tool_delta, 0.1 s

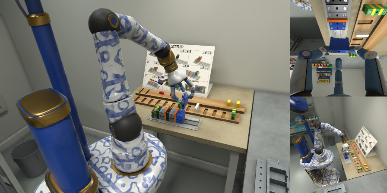R 148 530 846, 41 89 -20, 79 -23 57, 43, tips 0 -34 147, 30 21 147, -16 9 142. Base. Camera 675, -5 51 86, 100 9 0

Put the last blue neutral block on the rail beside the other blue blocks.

R506493543500499500484t500513496i489483495m500500500 B500500500
